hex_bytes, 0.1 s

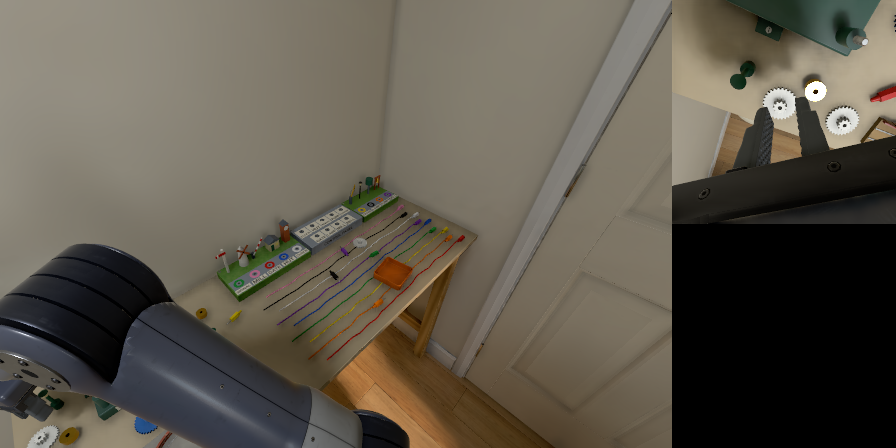R -515 568 204, -1 100 0, 99 1 -11, 24. Base. Camera 1428, 0 62 79, 100 0 0

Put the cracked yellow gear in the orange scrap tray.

8F78BC7BC800800800C77800800800
